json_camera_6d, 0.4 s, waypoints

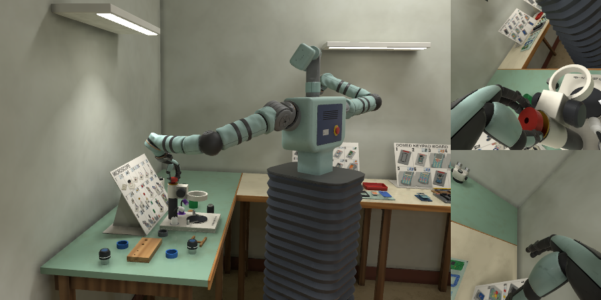R 484 -234 2237, -2 98 18, -78 -13 61, 81, tips 13 -10 103, 18 89 104, 3 90 105. L -233 132 1689, -2 98 18, -52 14 -84, 30, tips 13 -18 104, 22 -60 105, 5 -61 105. Base. Camera 631, 2 -98 -17
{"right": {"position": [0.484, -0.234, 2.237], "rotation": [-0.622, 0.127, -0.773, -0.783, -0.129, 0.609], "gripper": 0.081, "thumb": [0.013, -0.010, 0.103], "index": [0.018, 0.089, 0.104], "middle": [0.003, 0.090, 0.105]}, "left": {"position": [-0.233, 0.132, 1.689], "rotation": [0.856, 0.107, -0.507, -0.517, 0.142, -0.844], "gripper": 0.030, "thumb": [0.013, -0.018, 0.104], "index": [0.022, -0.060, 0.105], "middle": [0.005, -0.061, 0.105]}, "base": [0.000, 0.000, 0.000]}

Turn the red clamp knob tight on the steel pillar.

{"right": {"position": [0.484, -0.234, 2.238], "rotation": [-0.622, 0.127, -0.773, -0.783, -0.129, 0.609], "gripper": 0.081, "thumb": [0.013, -0.010, 0.103], "index": [0.018, 0.089, 0.104], "middle": [0.003, 0.090, 0.105]}, "left": {"position": [-0.232, 0.131, 1.689], "rotation": [0.419, 0.164, -0.893, -0.908, 0.054, -0.416], "gripper": 0.032, "thumb": [0.013, -0.017, 0.104], "index": [0.022, -0.062, 0.105], "middle": [0.005, -0.062, 0.105]}, "base": [0.000, 0.000, 0.000]}
